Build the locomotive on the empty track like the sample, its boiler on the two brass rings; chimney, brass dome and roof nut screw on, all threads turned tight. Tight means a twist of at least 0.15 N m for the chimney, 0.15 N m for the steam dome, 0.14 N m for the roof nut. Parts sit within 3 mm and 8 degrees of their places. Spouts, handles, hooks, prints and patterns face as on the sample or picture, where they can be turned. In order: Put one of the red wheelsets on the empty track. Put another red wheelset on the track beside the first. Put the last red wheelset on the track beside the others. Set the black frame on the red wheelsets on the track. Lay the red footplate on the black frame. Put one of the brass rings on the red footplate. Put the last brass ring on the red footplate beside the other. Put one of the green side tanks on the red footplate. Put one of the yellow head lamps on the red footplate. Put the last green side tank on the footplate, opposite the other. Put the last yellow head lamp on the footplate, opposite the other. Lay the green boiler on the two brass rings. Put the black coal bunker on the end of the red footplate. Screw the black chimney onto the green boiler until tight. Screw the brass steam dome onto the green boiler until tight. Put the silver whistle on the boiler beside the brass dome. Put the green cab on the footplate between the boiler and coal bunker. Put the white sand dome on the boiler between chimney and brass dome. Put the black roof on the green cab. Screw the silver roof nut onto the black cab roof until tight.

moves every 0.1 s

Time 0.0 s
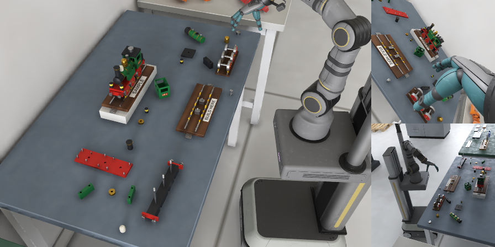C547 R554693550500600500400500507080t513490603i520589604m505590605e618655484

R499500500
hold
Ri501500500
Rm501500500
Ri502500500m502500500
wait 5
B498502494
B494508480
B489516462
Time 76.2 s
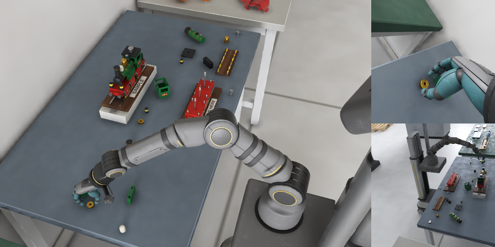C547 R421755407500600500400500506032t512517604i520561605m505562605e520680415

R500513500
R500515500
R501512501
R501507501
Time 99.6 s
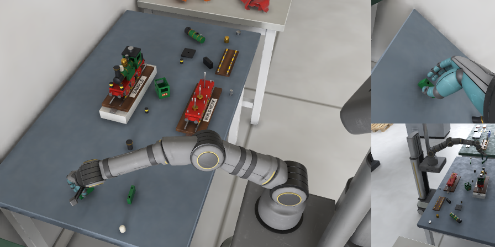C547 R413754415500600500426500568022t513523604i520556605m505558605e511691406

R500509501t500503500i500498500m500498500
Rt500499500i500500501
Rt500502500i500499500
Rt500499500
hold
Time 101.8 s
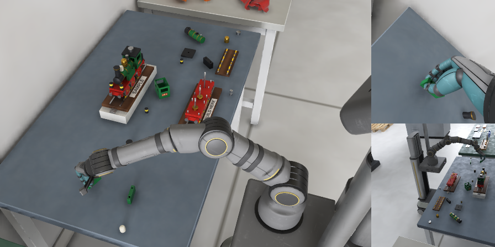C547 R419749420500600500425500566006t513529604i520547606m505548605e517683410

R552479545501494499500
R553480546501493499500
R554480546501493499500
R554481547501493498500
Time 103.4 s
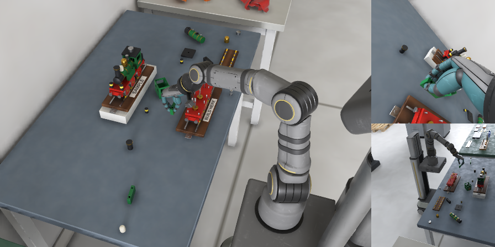C547 R488724480502600505408500540006t513529604i520547606m505548605e564657415

R552480546501493500500e516502512
R553480546501493500500
R552485546501494500500
R550494544501495499500
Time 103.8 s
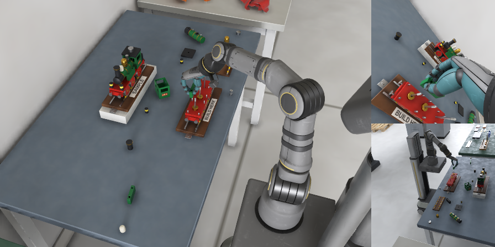C547 R504718495502600506406499533006t513529604i520547606m505548605e569658419

R542509537
R531526527t501515495
R519536517
R509537509
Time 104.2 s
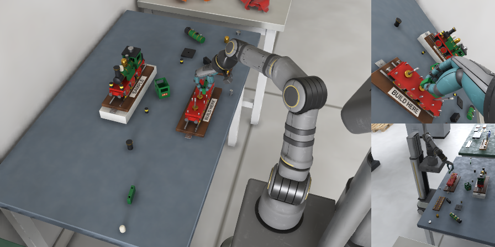C547 R514725503502600506405500531006t513529604i520547606m505548605e573661426

R504529504
hold
R500508500
hold
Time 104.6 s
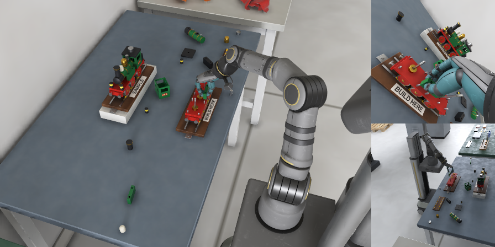C547 R515731504502600507405500531006t512529604i520547606m505548605e574662429

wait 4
R499499500
hold
hold
R498502500499501502500
R498505500497502503500
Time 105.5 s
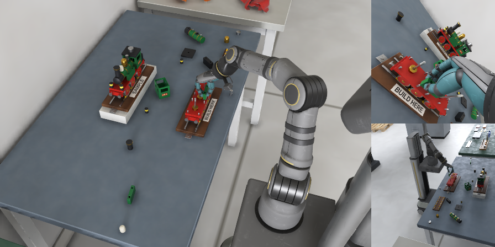C547 R514731504501600506405499532006t512529604i520547606m505548605e574662429

R499507500495503504500
R499508501495503504500
R499507501
R499507500
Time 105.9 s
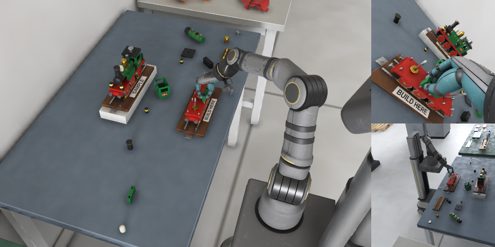C547 R514734504498600501406497534006t512529604i520547606m505548605e575663431

R499507500
R500509500
R500510501
R500509501
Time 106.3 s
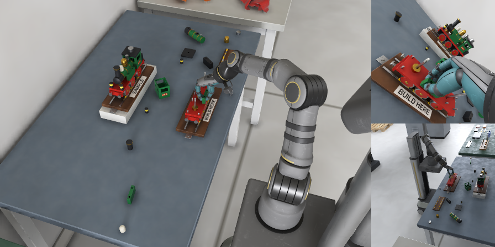C547 R514737504497600501406497535006t512529604i520547606m505548605e575664432

R499506500
hold
hold
hold
hold
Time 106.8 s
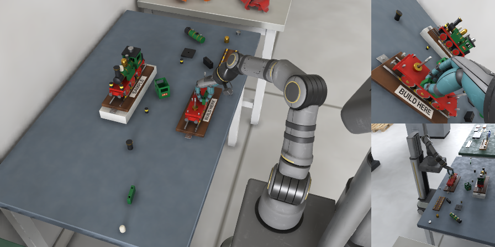C547 R514738504497600501406497535006t512529604i520547606m505548605e575664432

Rt501508498i499495499m500497499
Rt499500500i500499500m500499500
Rt500499500i500501500m500501500
Rt500499500i500502500m500502500
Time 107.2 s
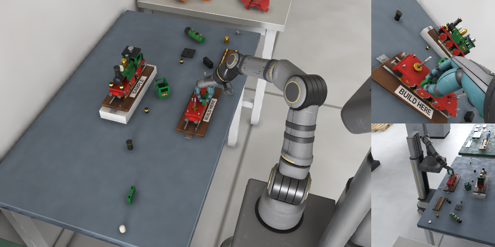C547 R514738504497600501406497535010t512526605i520548606m505549605e575664432

Rt500499500i500503500m500503500
Rt500498500i500503500m500503500
Rt500493500i500509500m500506500
Rt501495500i500508499m500506500
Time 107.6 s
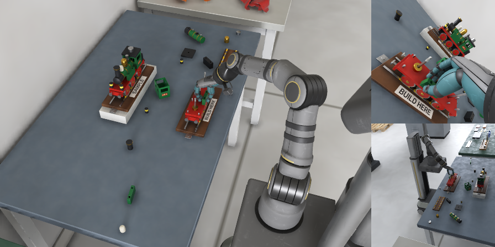C547 R514738504497600501406497535019t512523605i520554606m505554605e575664432

Ri500505499
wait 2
Rm501500500
R500495500
R500487500
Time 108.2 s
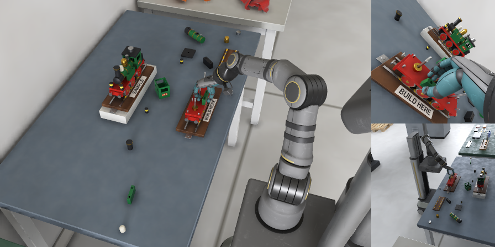C547 R514738504497600501406497534024t513521605i520557605m505557605e575664432

R496478501
R490472501
R477478503500502500500
R461493505500504500500
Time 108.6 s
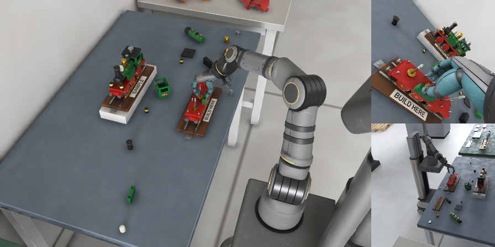C547 R512730504497600501406497535024t513521605i520557605m506557605e573663431

R446509506499506499500
R438519507499508499500
R435523507500508499500
R434525507500509499500
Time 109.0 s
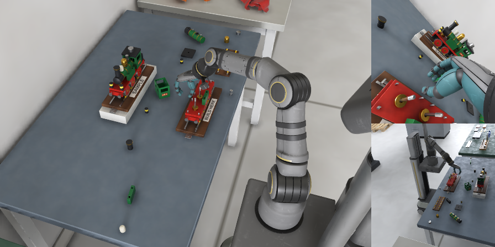C547 R494734506499600500409499542024t513521605i520557605m506557605e565667437

R434525507500509499500
R434526507500509499500
R435525507500509499500
R436525507501508500500
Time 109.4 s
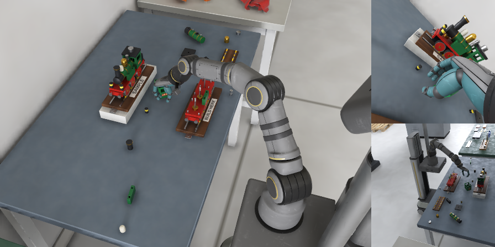C547 R474742509500600499414500550024t513521605i520557605m506557605e550676443

R446524506501506500500
R461524504501504500500
R478520502
R489513501
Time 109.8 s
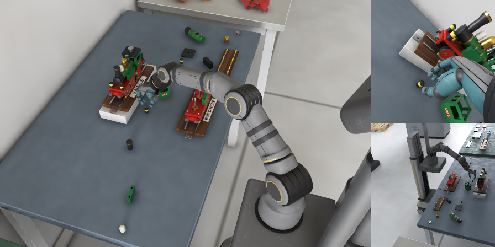C547 R460750510500600500416501555024t513521605i520557605m506557605e538686445

hold
hold
hold
hold
R501507500
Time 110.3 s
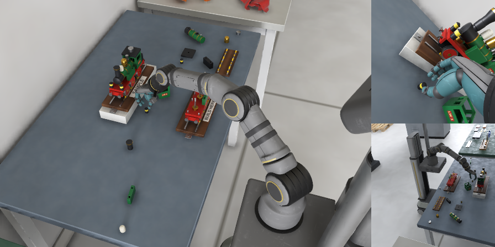C547 R458751510500600500417500555024t513521605i520557605m506557605e537687445

R501513500
R501517500
R501516500
hold
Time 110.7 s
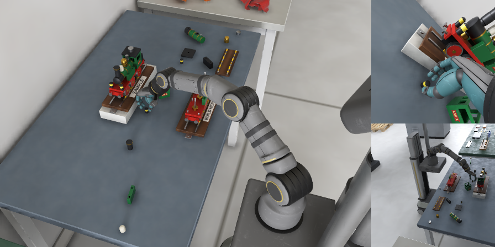C547 R459755510500600500417500555024t513521605i520557605m506557605e537688446

hold
R500502500
hold
hold
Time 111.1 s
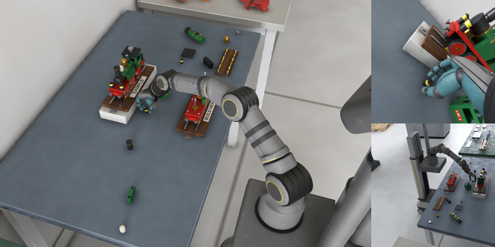C547 R459757510500600500417500555024t513521605i520557605m506557605e537689446

hold
Rt500505500i500496500m500495500
R500500500
Rt500505500i500496500m500495500
Rt500505500i500495500m500494500
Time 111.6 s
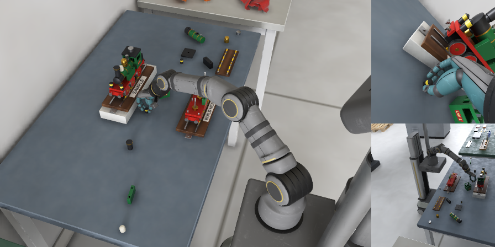C547 R459757510500600500417500555016t513525605i520554605m506553605e537689446

Rt500505500m500495500
R500500500t500505500i500495500m500494500
Rt500501500i500495500m500498500
Rt499500499i500495500m500500499
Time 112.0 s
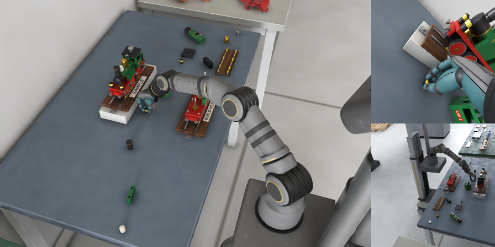C547 R459757510500600500417500555008t513528605i520549606m506548606e537689446

Rt500504499i500499500m499497499
Rt500509497i500499499m499495498
Rt501511497
R500498500i499497498
